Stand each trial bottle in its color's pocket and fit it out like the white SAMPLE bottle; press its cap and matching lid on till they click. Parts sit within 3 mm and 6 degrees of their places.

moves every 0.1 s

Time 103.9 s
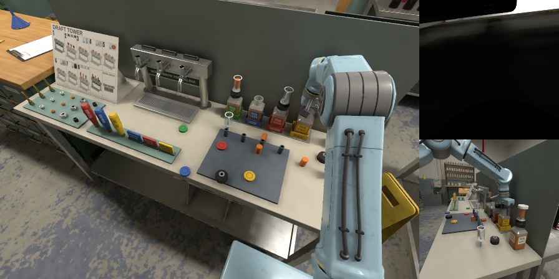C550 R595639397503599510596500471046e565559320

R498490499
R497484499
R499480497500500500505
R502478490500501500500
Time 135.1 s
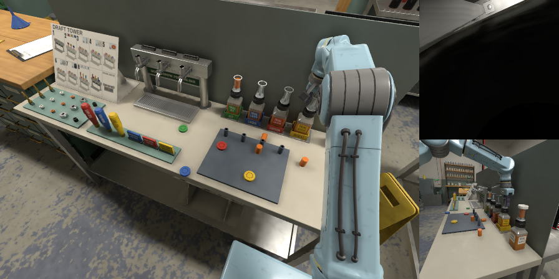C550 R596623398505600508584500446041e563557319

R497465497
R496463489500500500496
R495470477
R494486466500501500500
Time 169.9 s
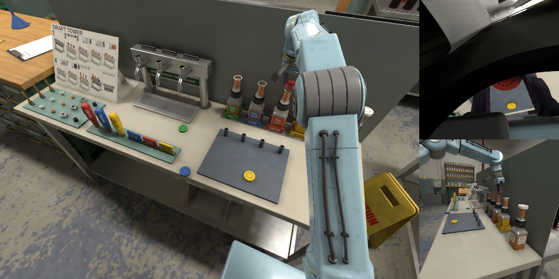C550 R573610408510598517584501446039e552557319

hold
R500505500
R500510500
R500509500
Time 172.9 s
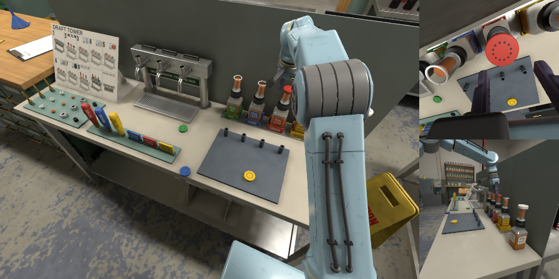C550 R568613401510598516583501445055e548551315

R478514461499502501500
R476518459498503500500e480477472
R476520459498503500500e481481474
R476522461498502501500e485484477
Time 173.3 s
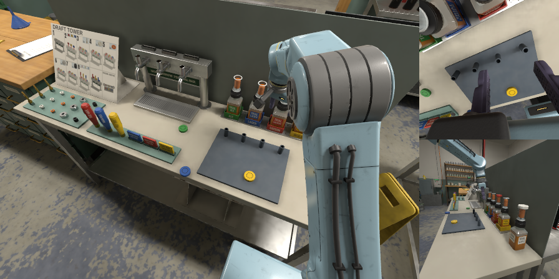C550 R557621383510599514581500442055e541541302

R477523461498502501500
R477524461498503501500
R477526461498503501500
R479526462498502501500
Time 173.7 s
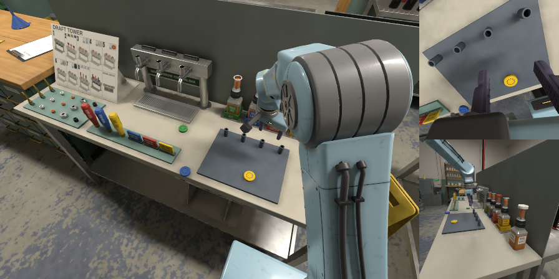C550 R547632366508599511579500438055e535536294

R478527464498502501500
R479530465498503501500
R480531466
R481533468499502501500
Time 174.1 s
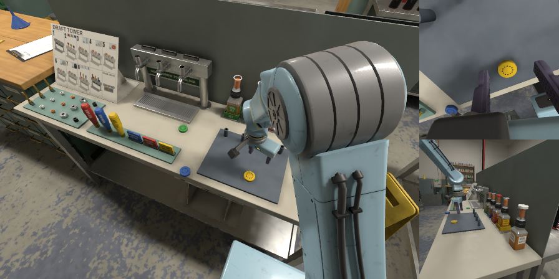C550 R538645351508599509577500436055e531535290

R483533472499503501500
R489530481
R494523489499501501500
R497513496
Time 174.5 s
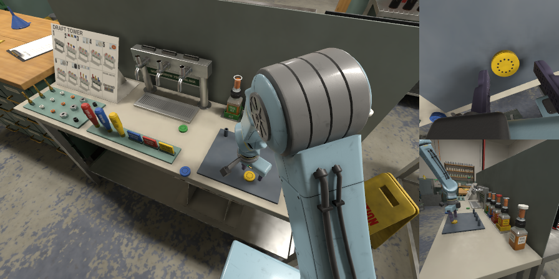C550 R534656344507599508575500434055e527538293

R499505499499500500500
hold
hold
R501506501
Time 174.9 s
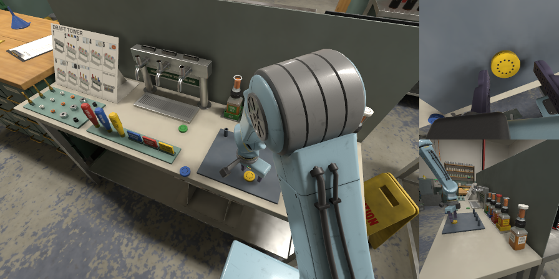C550 R533657344507600507575500434055e526539294

R501511501
R501512501
R501509500500500500469
R502506499
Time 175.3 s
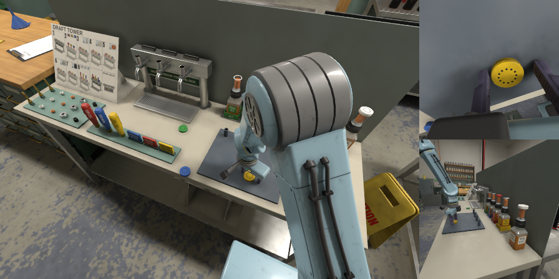C550 R534662344507600507575500434051e526541297

hold
R501500499
hold
hold
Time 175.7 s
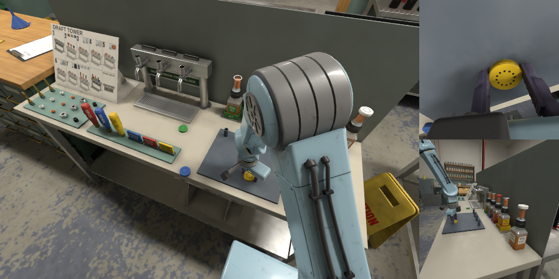C550 R534662344507600507575500434039e527541298

hold
hold
hold
R500492500
R501483501
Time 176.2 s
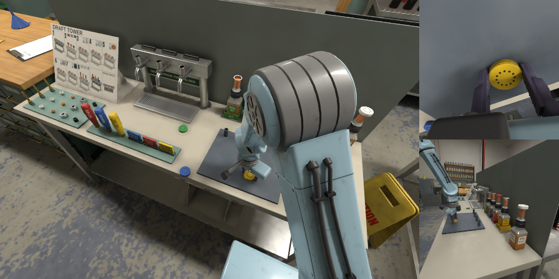C550 R535660344507600507575500434039e527540297

R508474505
R516470510
R524467515
R529466519
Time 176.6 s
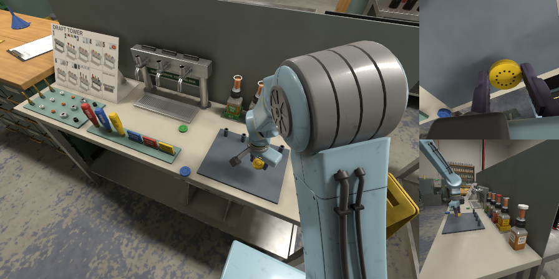C550 R542646349507600507575500434039e532535291

R532466522
R533466523
R534467524
R534469524
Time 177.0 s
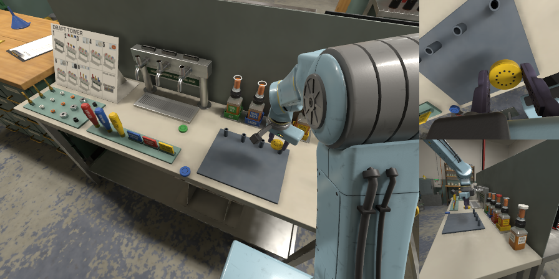C550 R557632359507600507575500434039e540533290

R534470525
R534471526
R534472527
R534473528
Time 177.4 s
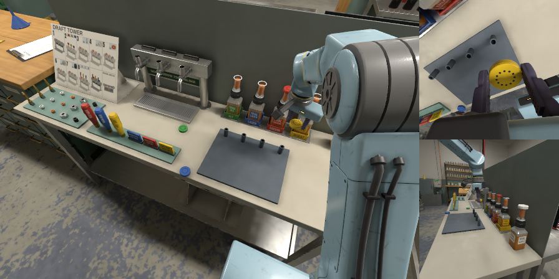C550 R572619370507600507575500434039e547534294

R535474530
R534476531
R534480533e516520526
R533484535e518525530
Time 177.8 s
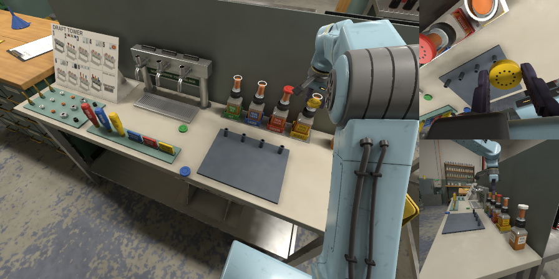C550 R587609384507600507575500434039e554540303

R529491537e520530532
R525498535e520532531
R515505527e515527524
R507509518e508519515
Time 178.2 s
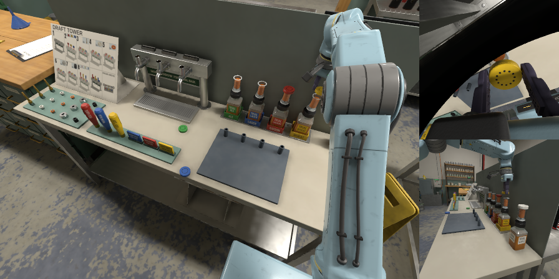C550 R596609397507600507575500434039e562553316

R502508510501500500500e503511508
R501506505
R500503501
hold
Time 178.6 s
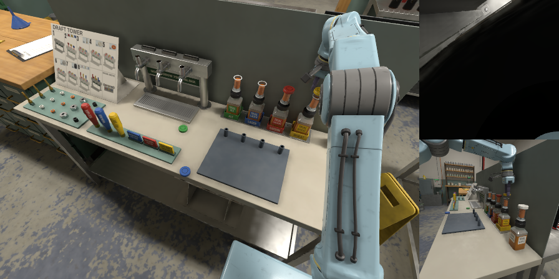C550 R596611399506600508575500434039e563556319

hold
hold
R499505500
R499510500
R500509500
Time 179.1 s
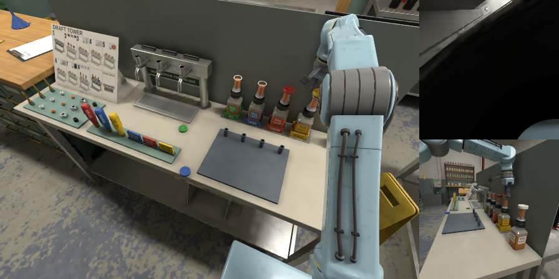C550 R596613399506600508575500434039e563556319

R501505499
R500504499
R500504500
hold
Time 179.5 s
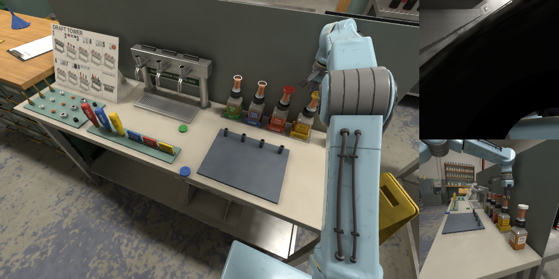C550 R596615399506600508575500434039e563557319

R500501500
hold
hold
R501503500
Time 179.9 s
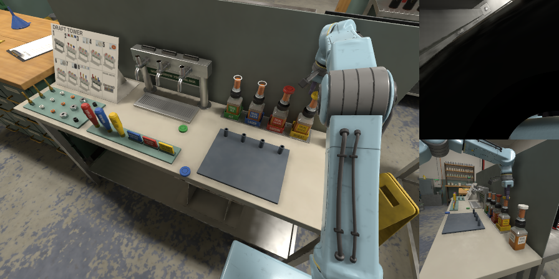C550 R596615399506599508575500434039e563557319

R501506500
R500508500
R500510500
R500511500
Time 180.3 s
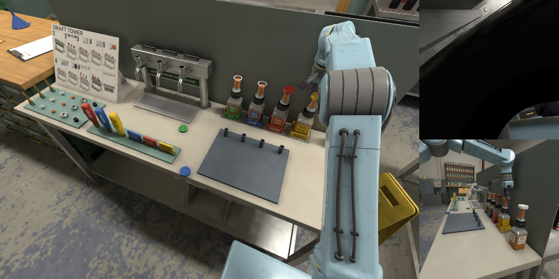C550 R596616399507599508575500434039e563557319

hold
hold
R500506501
R500502501499500501510
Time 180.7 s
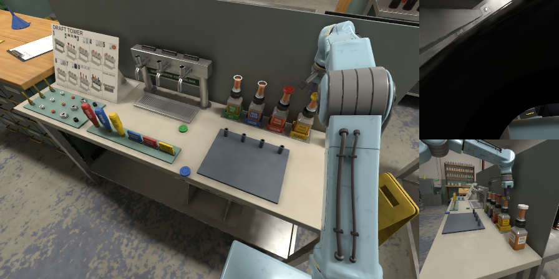C550 R596616399507599508575500434039e563557319

R500501500500500501508
hold
hold
R500498501
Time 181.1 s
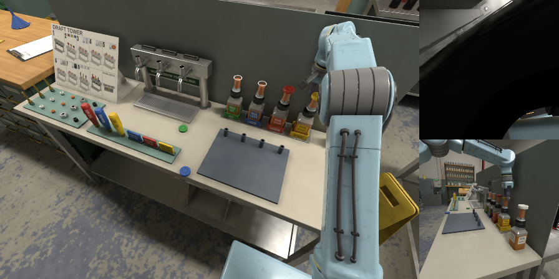C550 R596616399506599508575500434047e563557319

R499492501
R496486499500500500508
R484488493501499499500
R470494487
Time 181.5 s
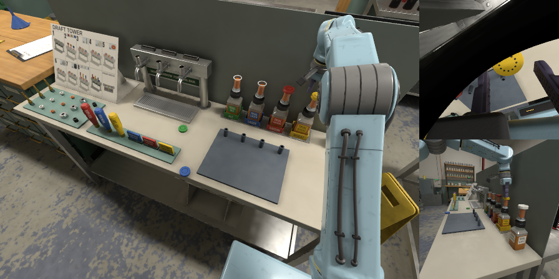C550 R591612397507599509576501435055e561554317

R458502483502499498500
R454508481502499498500
R451511479502498498500
R452512480502498498500
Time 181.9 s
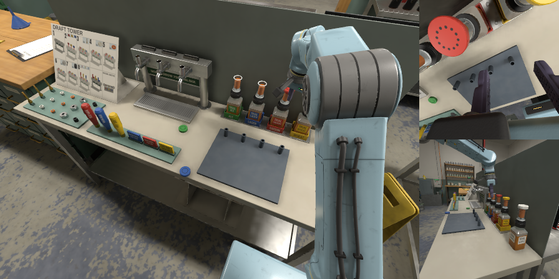C550 R571615389510599512577500436055e548544307

R452513480502499498500
R452513480502499498500
R452514480502498498500
R453514481502498498500
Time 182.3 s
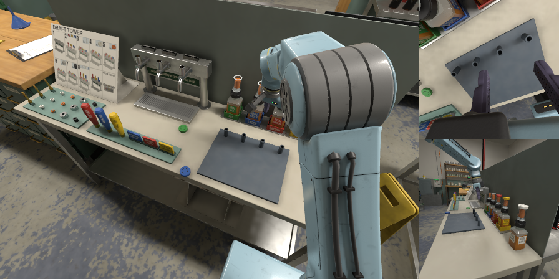C550 R550621380512598516579500438055e537539298

R452515481502499498500
R453515481502499498500
R454516480502499499500
R454517480502498499500e471502486
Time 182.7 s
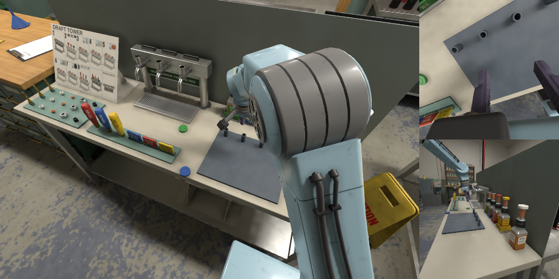C550 R530628372514597520579501439055e526537292

R453518481502498498500e469505486
R452518481502498498500
R453518481502499498500
R454519481502499498500
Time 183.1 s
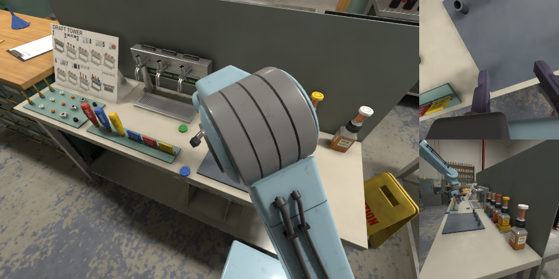C550 R509636364517596523581500441055e513540286

R454520482503498498500
R455521481503498499500
R455522481502499499500
R455524482502499498500
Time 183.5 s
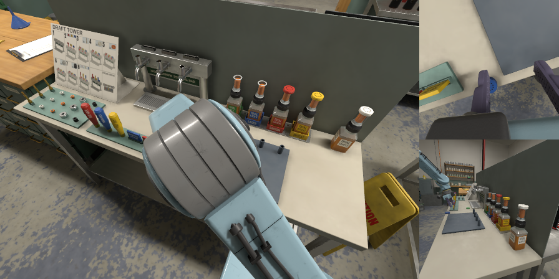C550 R489645356519594527582500443055e499545280

R458525483502498498500
R462527484502498499500
R472526489502499499500
R483522494502499499500
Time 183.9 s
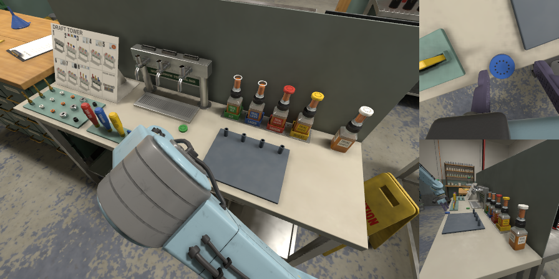C550 R476655350520593530583500444055e487554276

R493513498
R498504499
hold
hold
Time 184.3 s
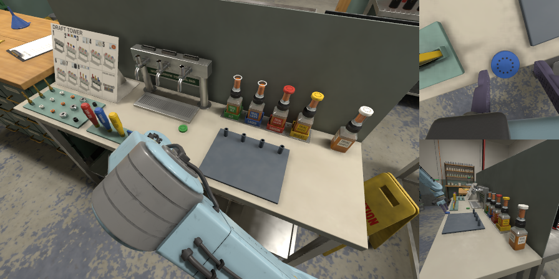C550 R474658349520593531584500445055e484557276

R501506502
R503512504
R504513505
R503509503500500500469
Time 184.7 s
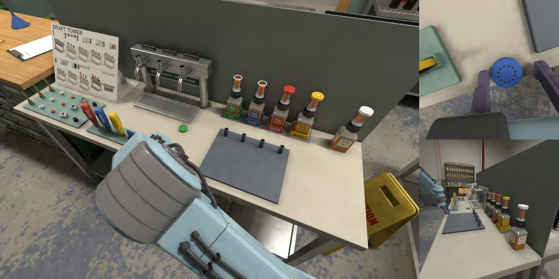C550 R475662351520593531583500445055e483559278

R502505501
hold
R501500499
hold
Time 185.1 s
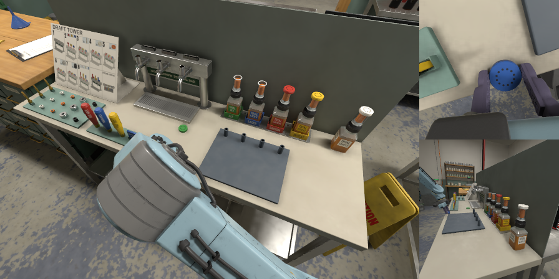C550 R476664351520593531583500445039e483559278

hold
hold
R500492500
R502483501
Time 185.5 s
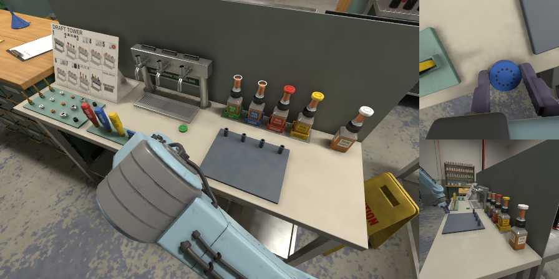C550 R476662351520593531583500445038e484559278

R509476508500499500500
R517473516500498500500
R524470523500497500500
R529469527500496500500
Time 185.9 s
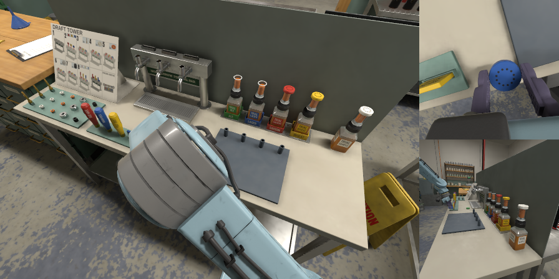C550 R484649358519593531585500448038e491552280

R532469530500496500500
R533469531500496500500
R533471530500496500500
R533472530500496500500
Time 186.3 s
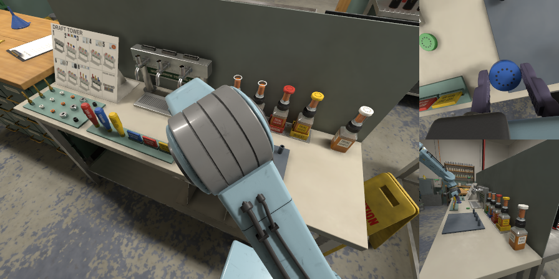C550 R496638370517593532588500453038e504545286

R534472531501496500500
R534473531501496500500
R534474531500496500500
R534474532500496500500
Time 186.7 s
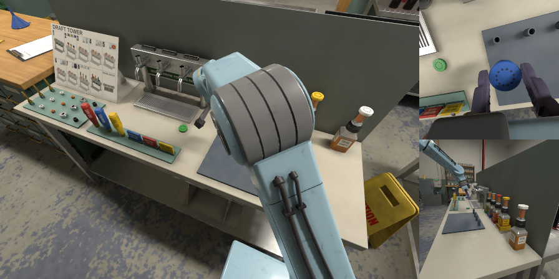C550 R511626383515593534591500458038e516543293

R535475532500496500500
R535476532500496500500
R536477533500496500500
R535478533501496500500
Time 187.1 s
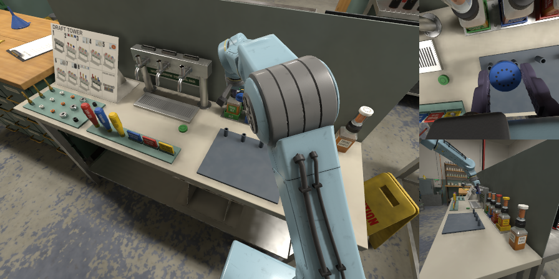C550 R528614399513593534594500465038e526544301

R535479533501496500500
R536481533500497500500
R535486533500497500500
R532492530501496500500
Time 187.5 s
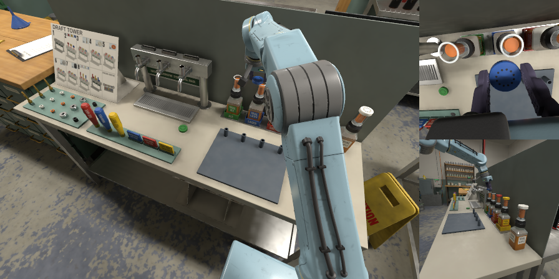C550 R544607413512593535595500470038e537551312

R522501521
R512508511500499500500
R504508505500499500500
R502506502
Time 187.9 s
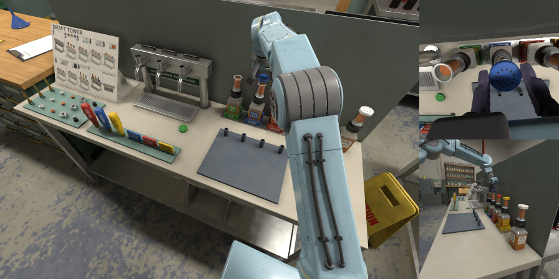C550 R549609418511593536596500472038e541556318

R501503500
R500501500
hold
hold
R500505500
